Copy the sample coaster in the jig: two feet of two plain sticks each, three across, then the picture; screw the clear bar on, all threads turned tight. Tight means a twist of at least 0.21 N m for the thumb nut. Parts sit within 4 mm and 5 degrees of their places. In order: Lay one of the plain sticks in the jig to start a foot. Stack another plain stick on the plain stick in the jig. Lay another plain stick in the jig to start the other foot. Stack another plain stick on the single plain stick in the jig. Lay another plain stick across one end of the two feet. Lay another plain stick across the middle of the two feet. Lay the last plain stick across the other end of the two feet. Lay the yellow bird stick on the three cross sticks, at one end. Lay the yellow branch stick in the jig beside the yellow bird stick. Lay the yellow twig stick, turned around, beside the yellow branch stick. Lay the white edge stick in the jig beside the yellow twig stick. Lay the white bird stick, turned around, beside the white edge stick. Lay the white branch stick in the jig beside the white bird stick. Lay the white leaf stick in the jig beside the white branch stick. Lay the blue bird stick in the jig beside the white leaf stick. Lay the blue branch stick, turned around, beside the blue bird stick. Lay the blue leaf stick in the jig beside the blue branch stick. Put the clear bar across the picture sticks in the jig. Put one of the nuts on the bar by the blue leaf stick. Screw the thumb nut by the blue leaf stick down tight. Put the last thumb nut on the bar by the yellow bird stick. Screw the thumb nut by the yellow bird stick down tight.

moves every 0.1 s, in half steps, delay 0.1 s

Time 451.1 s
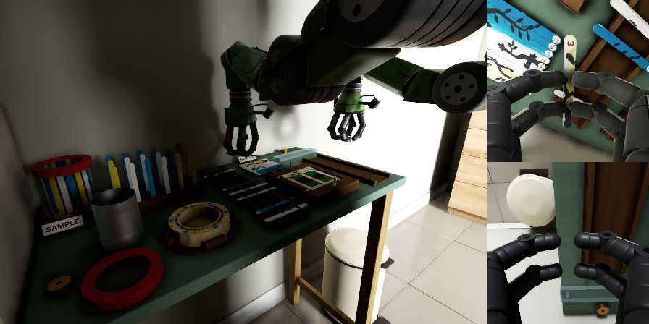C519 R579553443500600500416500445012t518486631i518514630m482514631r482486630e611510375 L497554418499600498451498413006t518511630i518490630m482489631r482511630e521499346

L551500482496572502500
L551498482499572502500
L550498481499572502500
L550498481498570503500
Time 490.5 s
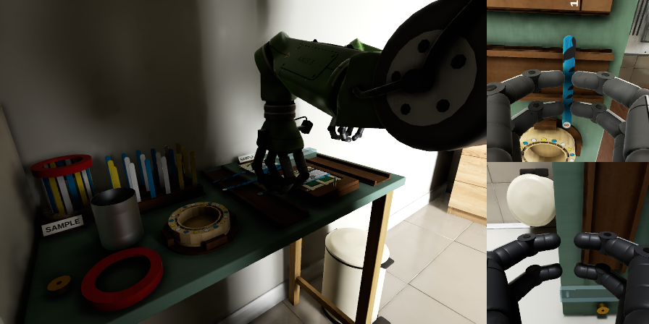C519 R579553443500600500416500445012t518486631i518514630m482514631r482486630e611508375 L516556370499600501556502417006t518511630i518489630m482489631r482511631e539502295

L574488555505502503500
L580494560507502505500
L582496561508500506500
L580498560509502504500
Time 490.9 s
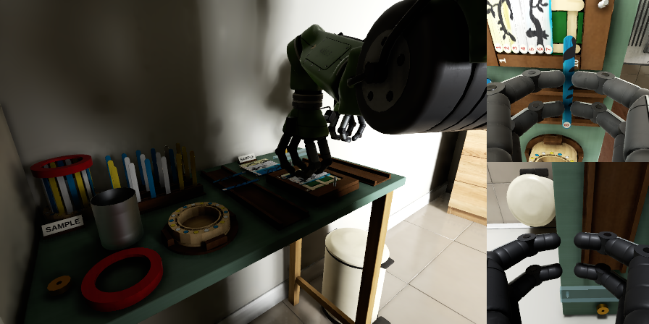C519 R579553443500600500416500445012t518486631i518514630m482514631r482486630e611508375 L531554381496600505555507417006t518511630i518489630m482489631r482511631e536501300

L572502551508502503500
L557506541506502502500
L535514524
L515518510
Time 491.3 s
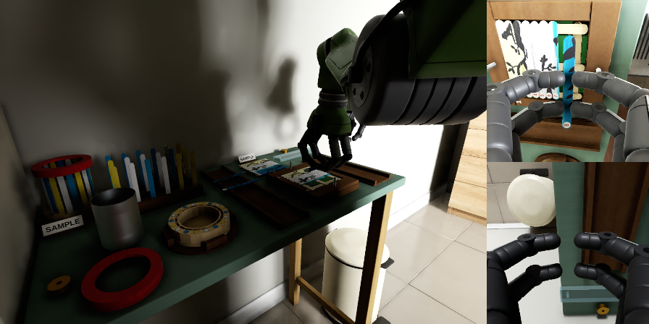C519 R580553443500600500416500445012t518486631i518514630m482514631r482486630e611508375 L545555392493599510553512416006t518511630i518489630m482489631r482511631e537501309

L504514501
hold
hold
hold
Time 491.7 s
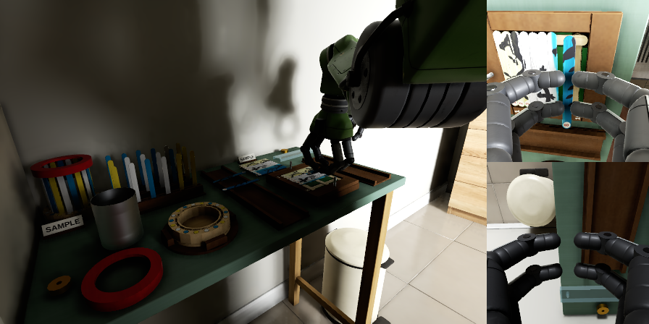C519 R579553443500600500416500445012t518486631i518514630m482514631r482486630e611508375 L546557392493599510554512416006t518511630i518489630m482489631r482511631e538502310

hold
L497516505500498500500
L493530507
L493532507500498500500
L494524505502498501500
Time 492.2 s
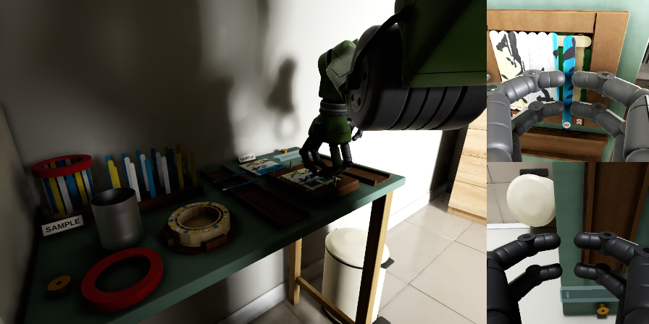C519 R580553443500600500416500445012t518486631i518514630m482514631r482486630e611508375 L545560393493599510554512417006t518511630i518489630m482489631r482511631e538503311

L498520503
L500516500i500503498m500504498r500496498
L501508498t500499499i500501499m500501499r500499499
Lt500501500i500499500m500499500r500501500
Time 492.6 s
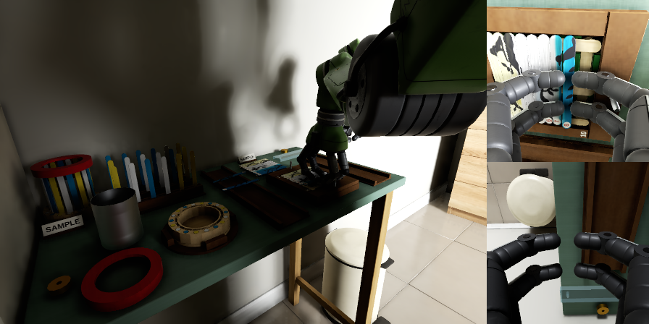C519 R579553443500600500416500445012t518486631i518514630m482514631r482486630e611508375 L544565394493599510555512417006t518511630i518489630m482489631r482511631e538505312

L499502497t500502500i500498500r500502500
Lt500503500i500498500m500498500r500503500
Li500497500m500497500
Li500498500m500498500r500503501
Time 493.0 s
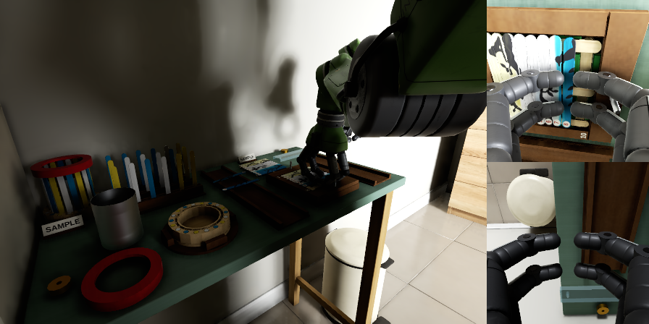C519 R580553443500600500416500445012t518486631i518514630m482514631r482486630e611508375 L544565394493599510555512417009t518513630i518488630m482488631r482511630e538505312

Lr500504501
Lr500504502
L500500500
L498500503r500503502
L495502504
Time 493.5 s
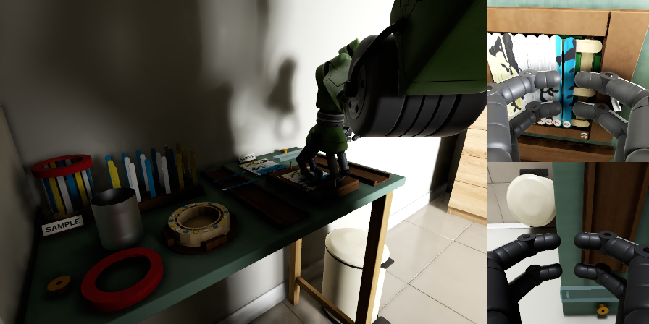C519 R580553443500600500416500445012t518486631i518514630m482514631r482486630e611508375 L544565394493599510555512417012t518514630i518486630m482486631r482513630e538505312

L495502504
L498502503
hold
L499500497r500498500
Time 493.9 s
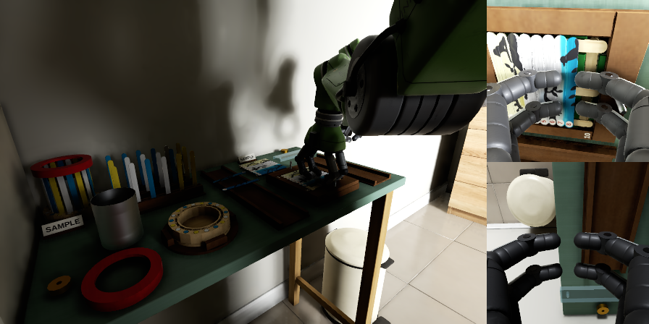C519 R580553443500600500416500445012t518486631i518514630m482514631r482486630e611508375 L543565395493599510555512417012t518514630i518486630m482486631r482517631e538505313

L501494496501500498500
L501478496498500496500r500498500
Re500498500 L499458497492500494500m500499500e500490517
L493444503488500492500t500500501r500499499
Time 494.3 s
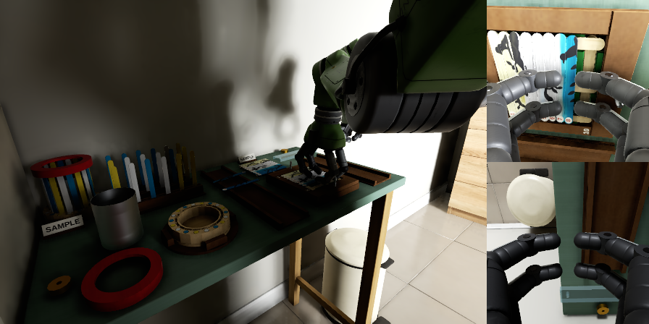C519 R579553443500600500416500445012t518486631i518514630m482514631r482486630e611508375 L544562395495600508555510417012t518514630i518486630m482486631r482515631e538504313

L481440506487498491500
L456458511490496493500
L433482517495496497500
L410500521498496499500
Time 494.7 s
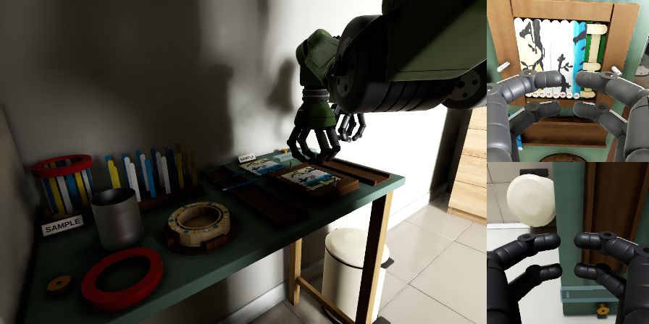C519 R580553443500600500416500445012t518486631i518514630m482514631r482486630e611508375 L537553397500600500557500418012t518514631i518486630m482485631r482514630e537499319

L401502525500496500500
L395502526502494501500
L395504526501494503500
L395504526501494503500
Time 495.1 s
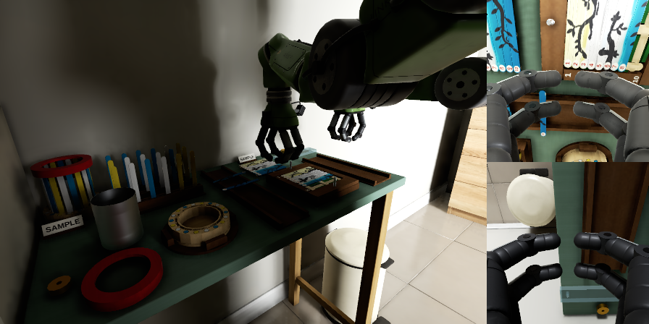C519 R579553443500600500416500445012t518486631i518514630m482514631r482486630e611508375 L517554402501600500560500420012t518514631i518486630m482485631r482514630e532499326

L395504526502494501500
L398504525502494501500
L404510524501494503500
L427528518501496503500
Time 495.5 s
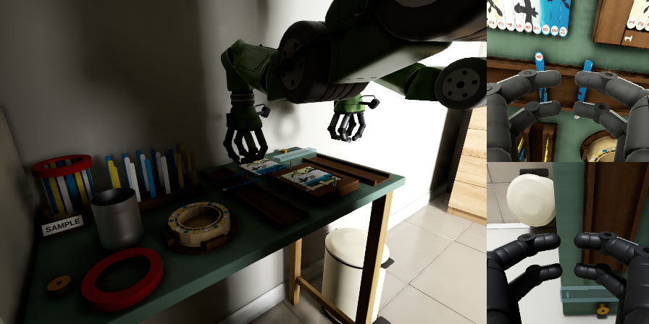C519 R579553443500600500416500445012t518486631i518514630m482514631r482486630e611508375 L496555408501600500563499422012t518514631i518486630m482485631r482514630e524498335

L452546511
L478548504t500501500
L494536501
L502518497
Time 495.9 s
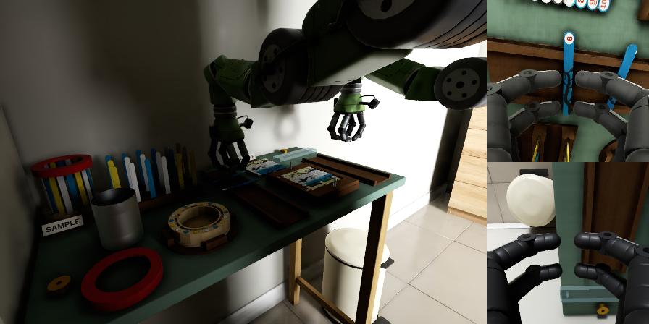C519 R579553443500600500416500445012t518486631i518514630m482514631r482486630e611508375 L486563410500600499564499423013t518514631i518486630m482485631r482514630e519498340

L502506497
hold
hold
L503506499
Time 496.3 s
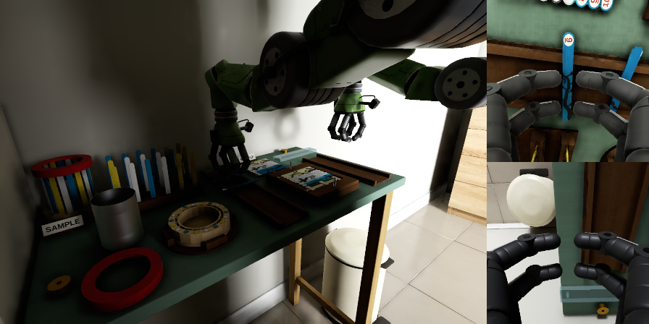C519 R579553443500600500416500445012t518486631i518514630m482514631r482486630e611508375 L487565410500600500564500423013t518515631i518486630m482485631r482514630e519500340

L503512499
L501514498
L501512498t500497500i500502500m500503500r500497500
L501508498t500495500i500505500m500505500r500495500
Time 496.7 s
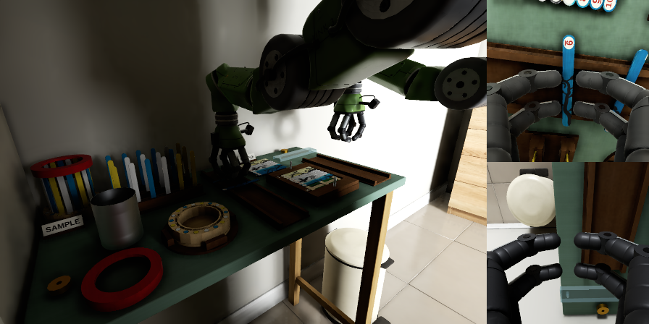C519 R579553443500600500416500445012t518486631i518514630m482514631r482486630e611508375 L487567410500600500564500423013t518515631i518486630m482485631r482514630e519500340

Lt500495500m500505500
Lt500496500i500505500m500505500r500495500
Lt500500499i500502499m500502499r500498499
Lt500498498i500505497m500505497r500495497
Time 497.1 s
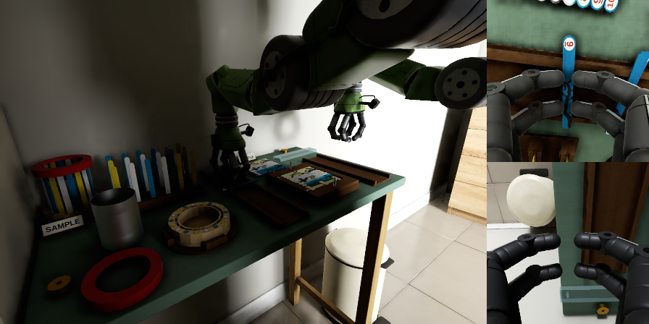C519 R579553443500600500416500445012t518486631i518514630m482514631r482486630e611508375 L487568410500600500564500423007t518511631i518489631m482489631r482511631e519500340

L501498498m500505496r500495496
L501482498
L501460498500502500500
Re499498502 L507438497500510500500e501488498
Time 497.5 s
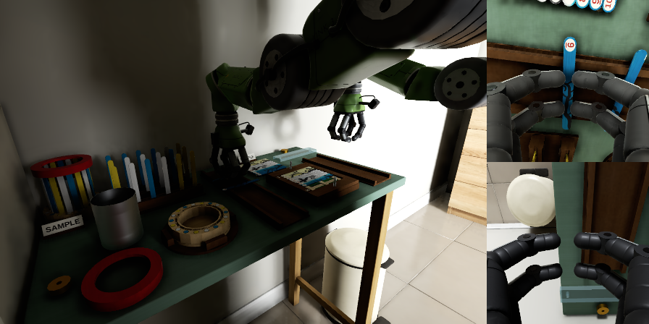C519 R579553443500600500416500445012t518486631i518514630m482514631r482486630e611508375 L487566411500600500564500423006t518511630i518489630m482489630r482511630e519500340

L514430493500522500500m500504498
L527448489498542499500
L539478485497558498500
L543496486497566498500
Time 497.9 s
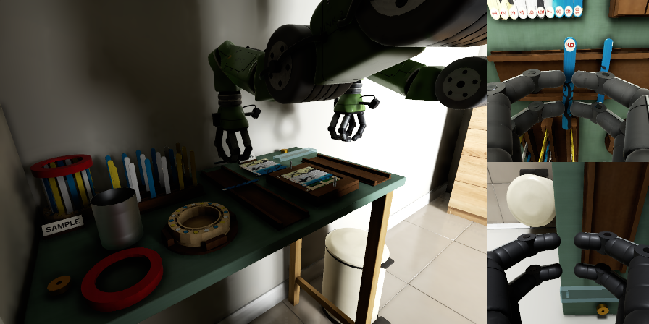C519 R580553443500600500416500445012t518486631i518514630m482514631r482486630e611508375 L490555409500600500551500414006t518511630i518489630m482489630r482511630e521498339

L545500484497568498500
L545498484497568501500
L545498484497568501500
L546498483496568499500
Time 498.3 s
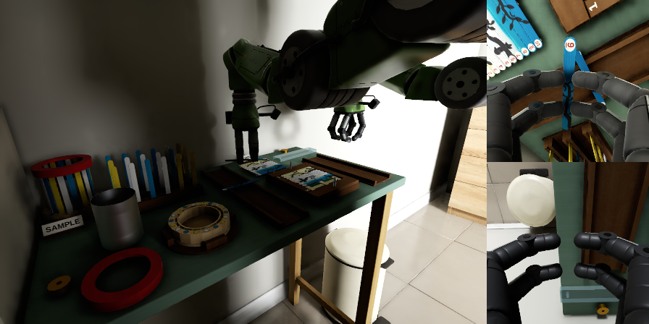C519 R579553443500600500416500445012t518486631i518514630m482514631r482486630e611508375 L500554406499600498499498400006t518511630i518489630m482489630r482511630e525500335

L544500482496568499500
L543500483497568501500
L545498484498568499500
L545498484497568501500
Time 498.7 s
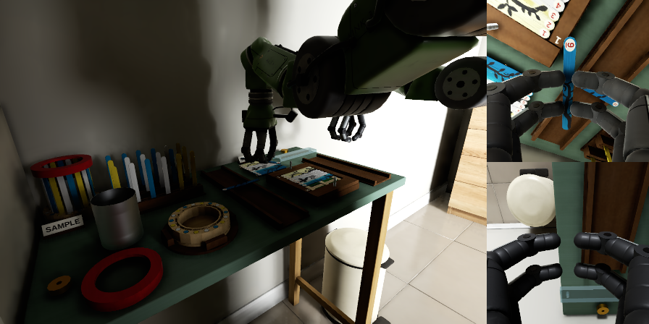C519 R579553443500600500416500445012t518486631i518514630m482514631r482486630e611508375 L509554403497600496452495412006t518511630i518489630m482489630r482511630e529502331

L545498484497568501500
L545498484499568502500
L544498482499568502500
L544500482499568502500
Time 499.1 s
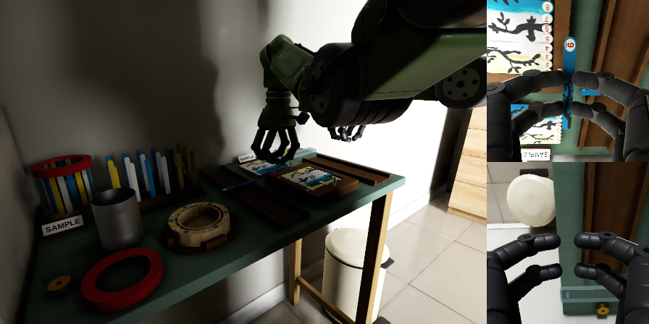C519 R579553443500600500416500445012t518486631i518514630m482514631r482486630e611508375 L518554400494600497416494446006t518511630i518489630m482489630r482511630e532504327

L545500484499568502500
L545500484499568502500
L543498483499568502500
L544498482499568502500
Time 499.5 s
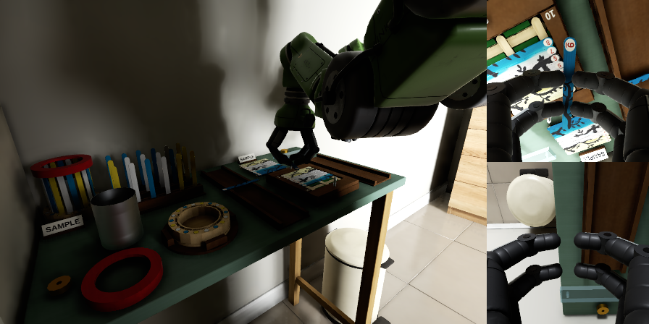C519 R579553443500600500416500445012t518486631i518514630m482514631r482486630e611508375 L527554397492600500401492492006t518511630i518489630m482489630r482511630e535507322

L544498482501568503500
L545498484501568503500
L543500483501568503500
L543500483502568501500
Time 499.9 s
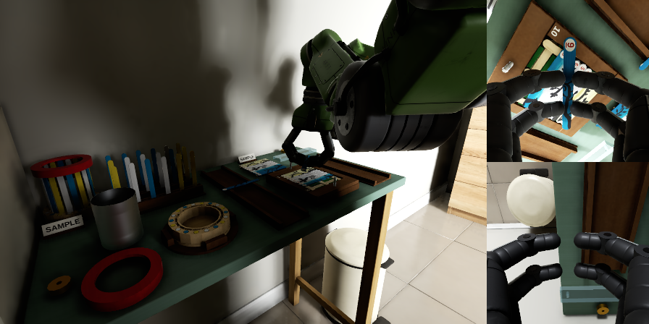C519 R580553443500600500416500445012t518486631i518514630m482514631r482486630e611508375 L535554394490599504407490534006t518511630i518489630m482489630r482511630e537510317

L543498483502568501500
L540500484502562501500
L533506486500552500500
L521514490500534500500
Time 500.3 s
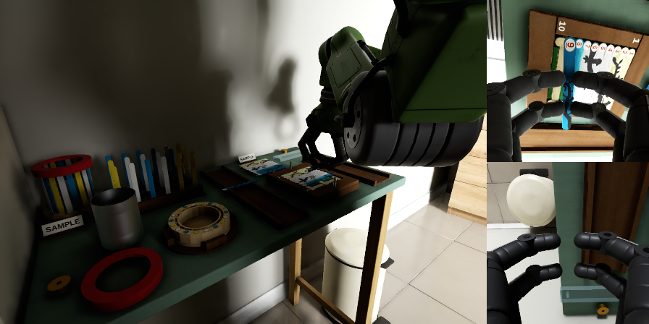C519 R580553443500600500416500445012t518486631i518514630m482514631r482486630e611508375 L545554391492599509436488576006t518511630i518489630m482489630r482511630e538512312

L511522495500518500500
L504516498
hold
L499500497
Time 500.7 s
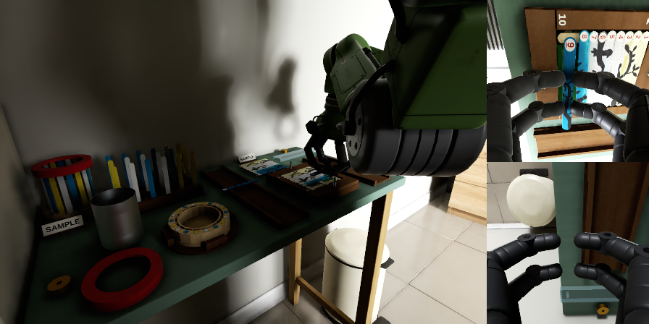C519 R579553443500600500416500445012t518486631i518514630m482514631r482486630e611508375 L547557390493599510446488583006t518511630i518489630m482489630r482511630e538514310

hold
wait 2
L496516502500498500500
L493530507500496500500
L491532506
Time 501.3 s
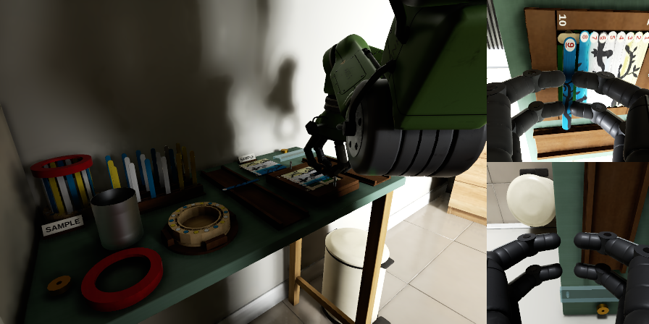C519 R580553443500600500416500445012t518486631i518514630m482514631r482486630e611508375 L547558390493599510446488583006t518511630i518489630m482489630r482511630e538515310

L494524505
L496520502503498499500
L498516499t500499499i500503497m500502499r500496498
Li500501499m500501499r500499499
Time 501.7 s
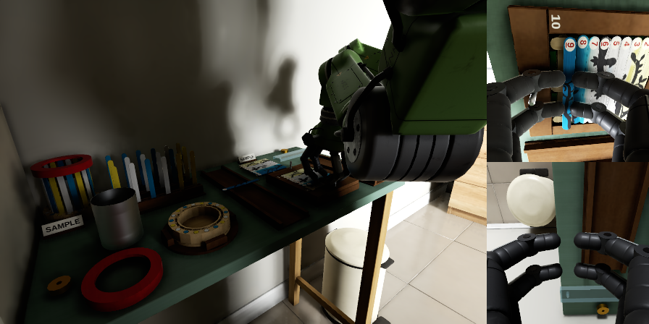C519 R579553443500600500416500445012t518486631i518514630m482514631r482486630e611508375 L545564392493599510444488582006t518511630i518489630m482489630r482511630e538516310

Lt500501500i500499500m500499500r500501500
Lt500501500i500498501m500498500
L501502498t500502500i500497501m500497500r500502500
Lt500502500m500497501r500503500
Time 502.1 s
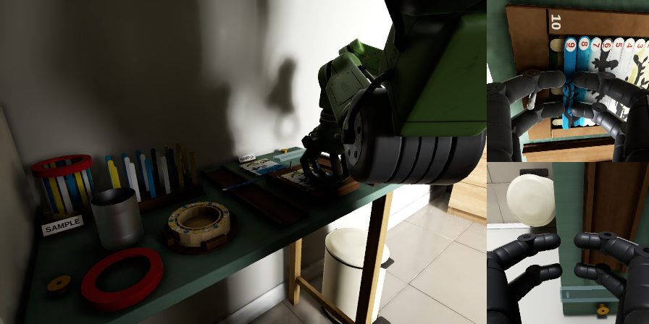C519 R580553443500600500416500445012t518486631i518514630m482514631r482486630e611508375 L545565392493599511444487582007t518512630i518489629m482489630r482511630e538516310

Lt500502500i500497501m500497501r500502500
Li500496501m500497501
Li500496502
L498502499i500496502m500496502
L497502501i500496502
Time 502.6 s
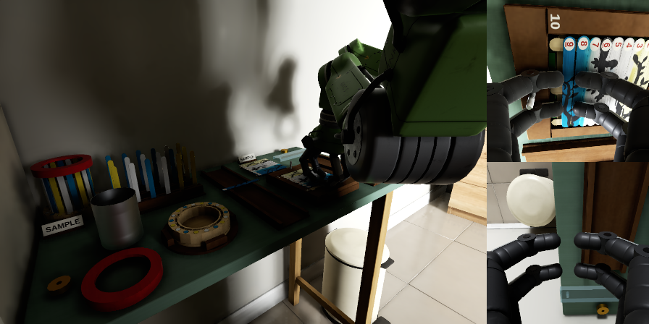C519 R579553443500600500416500445012t518486631i518514630m482514631r482486630e611508375 L545565392493599511444487582010t518514630i518488629m482488629r482514630e538516310

L496502502i500496502
L496504502
L496504502
L498504499i500499502
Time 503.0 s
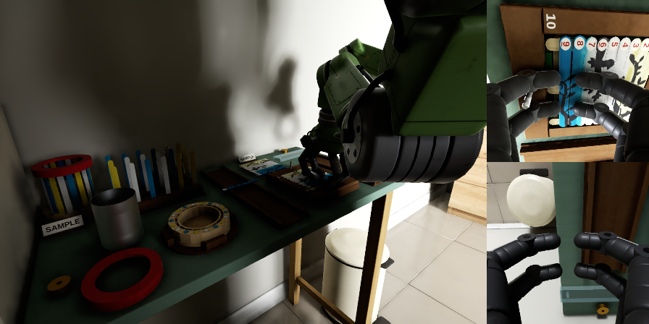C519 R580553443500600500416500445012t518486631i518514630m482514631r482486630e611508375 L545565393494599511444488582014t518514630i518485630m482485630r482514630e538516311

L501502496
L503496492497500501500m500500501
L502480494494500498500
L499460497492500494500i500500501m500501500
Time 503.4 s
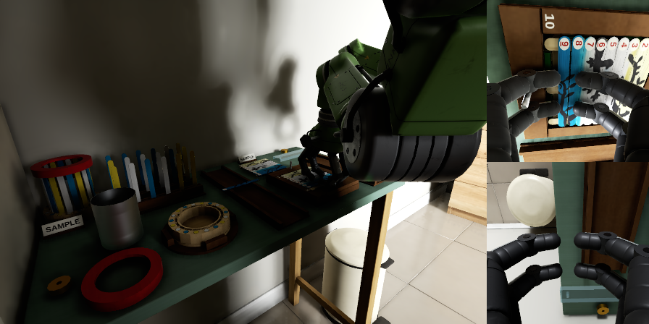C519 R579553443500600500416500445012t518486631i518514630m482514631r482486630e611508375 L545565393493599510444488582014t518514630i518485631m482484631r482514630e538516311

L490442500490500490500i500501499m500501499r500501500
L477440501487500491500
L452460503490500493500
L426484505
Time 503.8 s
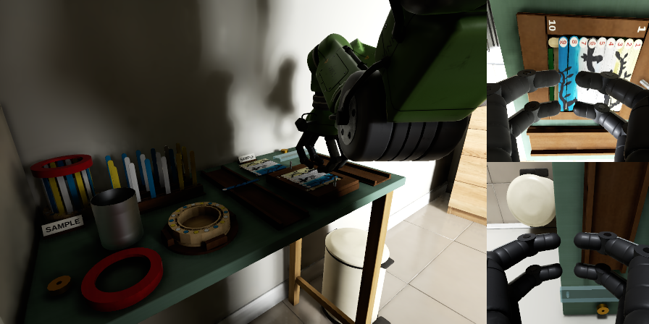C519 R580553443500600500416500445012t518486631i518514630m482514631r482486630e611508375 L543555392499600502443497582014t518514630i518485631m482485631r482514630e538511316

L405500505498502499500
L393504507
L389506507
L389506507501502503500
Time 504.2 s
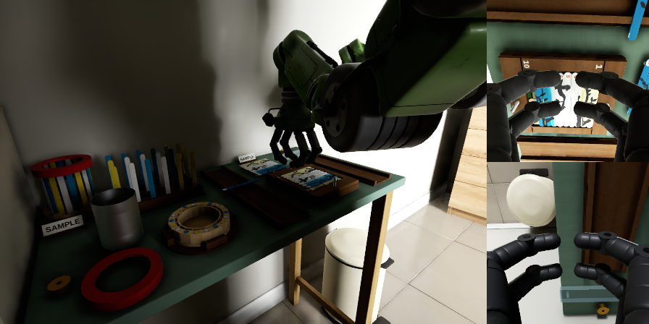C519 R579553443500600500416500445012t518486631i518514630m482514631r482486630e611508375 L525553394501600500444501583013t518514630i518485631m482485630r482514630e534510320

L392504506
L399508506
L422528505
L447548503
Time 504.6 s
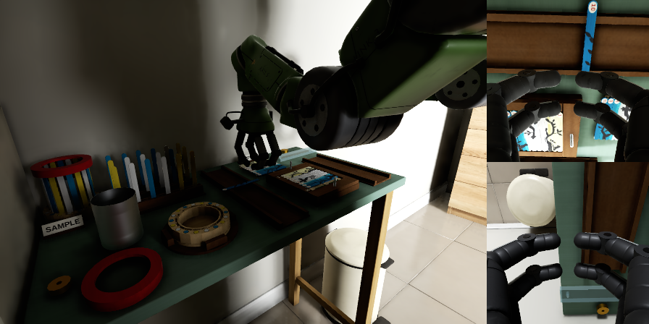C519 R579553443500600500416500445012t518486631i518514630m482514631r482486630e611508375 L505555396501600500445501584013t518514630i518485631m482485630r482514630e528511326

L473548501
L491536499
L501518498502502501500
hold
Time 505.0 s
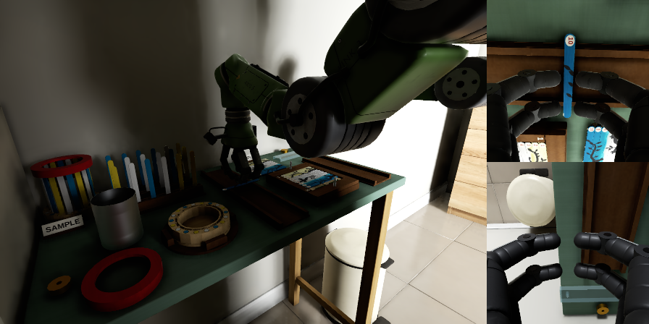C519 R579553443500600500416500445012t518486631i518514630m482514631r482486630e611508375 L495564397500600499445501583013t518514630i518485631m482485630r482514630e525513327

hold
L501500498
hold
hold
L501506498
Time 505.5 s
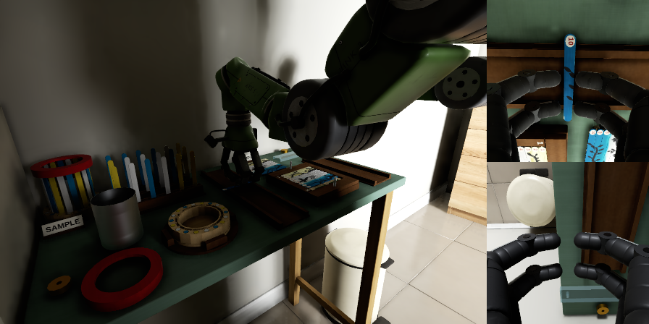C519 R579553443500600500416500445012t518486631i518514630m482514631r482486630e611508375 L495565397500600500446500584013t518514630i518485631m482485630r482514630e526514327

L500512500
L498516499
L498514499
hold
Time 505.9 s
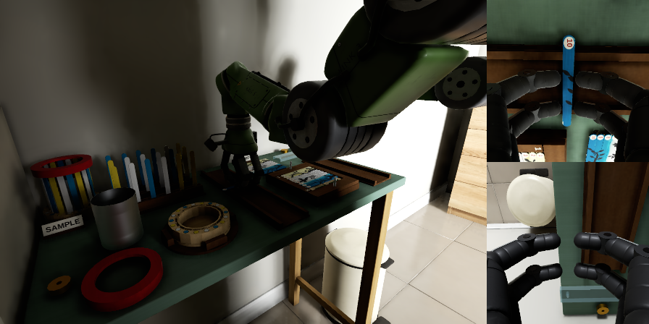C519 R579553443500600500416500445012t518486631i518514630m482514631r482486630e611508375 L495567397500600500446500584013t518514630i518485631m482485630r482514630e526514327

hold
L501498498
Lt500495500i500505500m500505500r500495500
hold
Li500505500m500505500r500495500
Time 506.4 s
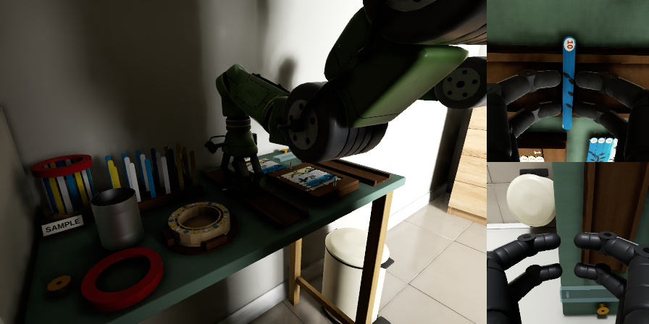C519 R579553443500600500416500445012t518486631i518514630m482514631r482486630e611508375 L495568397500600500446500584012t518514630i518486631m482486630r482514631e526515327

Lt500501500i500501499m500501500r500499500
Lt500500499i500504497m500503498r500497498
Lt500498498i500506496m500505496r500495496
L501490498i500505498m500505497r500495497
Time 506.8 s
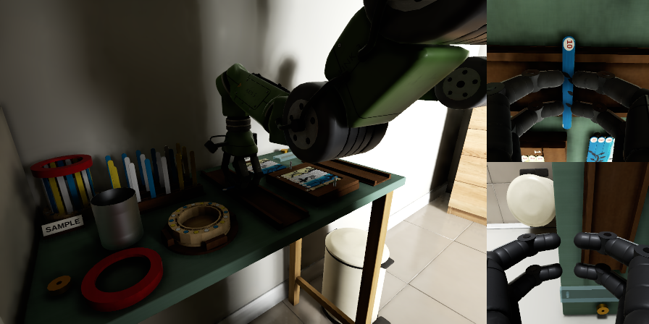C519 R579553443500600500416500445012t518486631i518514630m482514631r482486630e611508375 L495568397500600500446500584007t518512630i518489631m482489631r482511631e526515327

L501472498
L506450499
L515434496
L537440492
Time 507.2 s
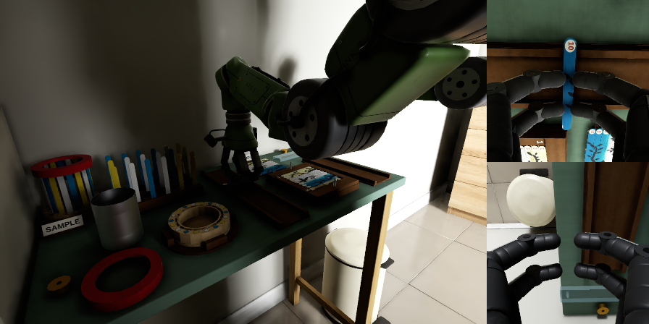C519 R579553443500600500416500445012t518486631i518514630m482514631r482486630e611508375 L495563397500600500446500584006t518511630i518490630m482489630r482511630e526513327

L567462487e521494483
L591484484e530504474
L602494482
L604498482
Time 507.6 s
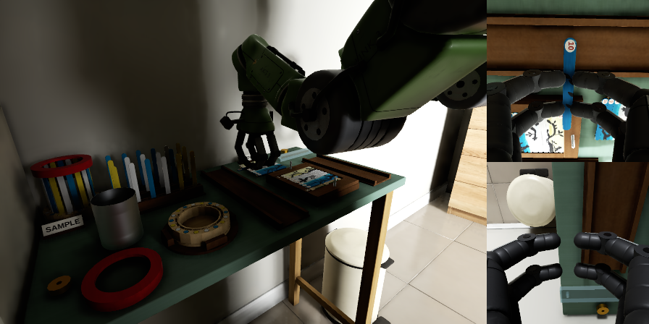C519 R579553443500600500416500445012t518486631i518514630m482514631r482486630e611508375 L507554395500600500446499584006t518511630i518490630m482489630r482511630e530512323

L606498480
L607498481
L607498481
L599500483
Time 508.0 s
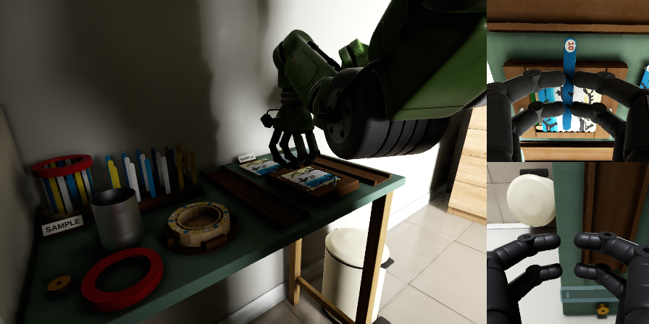C519 R580553443500600500416500445012t518486631i518514630m482514631r482486630e611508375 L529554391499600500446499584006t518511630i518490630m482489630r482511630e535511316

L586504484
L564512488
L536520493
L514520497
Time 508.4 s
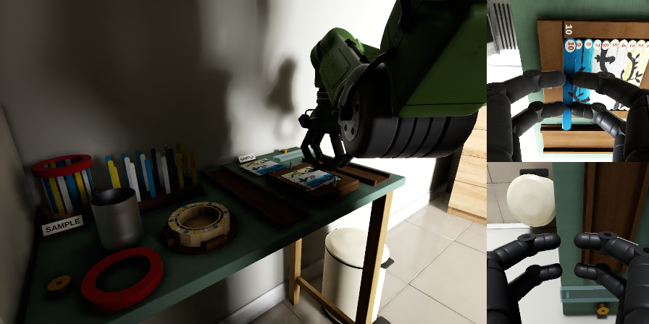C519 R580553443500600500416500445012t518486631i518514630m482514631r482486630e611508375 L547555388499600500446500584006t518511630i518490630m482489630r482511630e538511313

hold
hold
hold
hold
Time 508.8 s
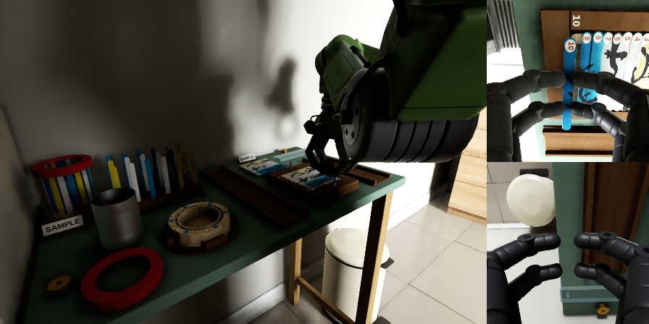C519 R579553443500600500416500445012t518486631i518514630m482514631r482486630e611508375 L548557388500600500446500584006t518511630i518490630m482489630r482511630e538512313

L496514502500498500500
L492528504
L492532504500496500500
L495524504
